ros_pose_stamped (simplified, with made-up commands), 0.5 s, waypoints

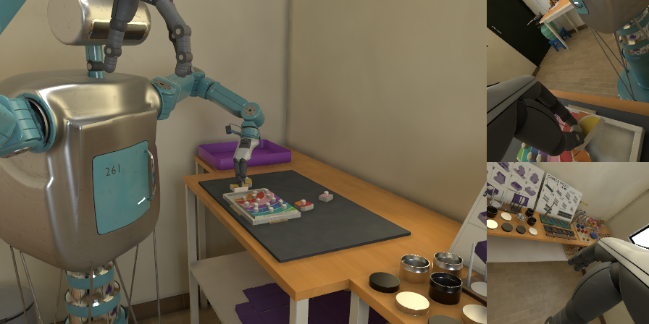R 467 -322 474, 0 0 -100, 100 0 0, 96, tips 15 -12 123, 21 106 124, 4 106 125. L 275 391 83, 0 0 -100, -20 98 0, 3, tips 15 -33 124, 17 -56 126, 6 -45 63. Base. Camera 810 -779 496, -40 88 -26, 91 41 0
right_pose: {position: {x: 0.4673, y: -0.3222, z: 0.4743}, orientation: {x: -0.707, y: -0.707, z: 0.000, w: 0.000}}
right_gripper: {position: 0.0960}
right_thumb: {thumb_x: 0.0150, thumb_y: -0.0120, thumb_z: 0.1231}
right_index: {index_x: 0.0212, index_y: 0.1056, index_z: 0.1243}
right_middle: {middle_x: 0.0040, middle_y: 0.1063, middle_z: 0.1253}
left_pose: {position: {x: 0.2751, y: 0.3913, z: 0.0834}, orientation: {x: 0.102, y: -0.995, z: 0.000, w: 0.001}}
left_gripper: {position: 0.0030}
left_thumb: {thumb_x: 0.0152, thumb_y: -0.0328, thumb_z: 0.1244}
left_index: {index_x: 0.0168, index_y: -0.0564, index_z: 0.1259}
left_middle: {middle_x: 0.0065, middle_y: -0.0451, middle_z: 0.0630}
base: {forward: 0.0000, left: 0.0000, turn_left: 0.000}

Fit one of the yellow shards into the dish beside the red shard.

right_pose: {position: {x: 0.4672, y: -0.3221, z: 0.4744}, orientation: {x: -0.707, y: -0.707, z: 0.000, w: 0.000}}
left_pose: {position: {x: 0.2747, y: 0.3921, z: 0.0694}, orientation: {x: 0.099, y: -0.995, z: 0.000, w: 0.002}}
left_gripper: {position: 0.0000}
left_thumb: {thumb_x: 0.0172, thumb_y: -0.0418, thumb_z: 0.1214}
left_index: {index_x: 0.0170, index_y: -0.0472, index_z: 0.1225}
left_middle: {middle_x: 0.0065, middle_y: -0.0452, middle_z: 0.0630}
